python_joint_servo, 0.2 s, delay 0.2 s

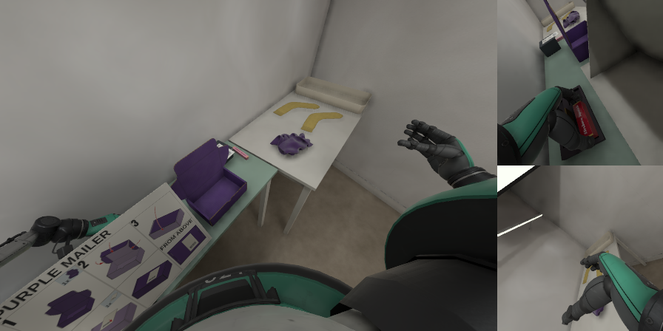R joints -28 7 63 121 96 -45 33, 313 -519 424, 86 51 1, 51 -86 -2, 96, tips 15 -12 123, 21 106 124, 4 106 125, -13 107 122, -28 104 102. L joints 29 59 -60 60 122 -51 -81, 386 390 43, -17 -8 -98, -60 80 4, 75, tips 16 -4 125, 24 -95 126, 6 -95 125, -10 -43 56, -22 -41 51. Torso joints 450. Base. Camera 76 -19 705, 63 -16 -76, -24 -97 0
right.servo_j([-0.480, 0.130, 1.095, 2.119, 1.682, -0.791, 0.569])
right.gripper.move(0.096)
right.move_thumb(0.015, -0.012, 0.123)
right.move_index(0.021, 0.106, 0.124)
right.move_middle(0.004, 0.106, 0.125)
right.move_ring(-0.013, 0.107, 0.122)
right.move_little(-0.028, 0.104, 0.102)
left.servo_j([0.500, 1.030, -1.044, 1.054, 2.135, -0.888, -1.409])
left.gripper.move(0.075)
left.move_thumb(0.016, -0.004, 0.125)
left.move_index(0.024, -0.095, 0.126)
left.move_middle(0.006, -0.095, 0.125)
left.move_ring(-0.010, -0.043, 0.056)
left.move_little(-0.022, -0.041, 0.051)
torso.move(0.450)
base.move(0.000, 0.000, 0.000)

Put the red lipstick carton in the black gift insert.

right.servo_j([-0.481, 0.130, 1.097, 2.120, 1.684, -0.792, 0.569])
left.servo_j([0.434, 1.079, -1.017, 1.151, 2.139, -0.763, -1.452])
left.gripper.move(0.060)
left.move_thumb(0.016, -0.016, 0.125)
left.move_index(0.024, -0.089, 0.126)
left.move_middle(0.006, -0.089, 0.125)
left.move_ring(-0.010, -0.044, 0.055)
left.move_little(-0.021, -0.041, 0.051)
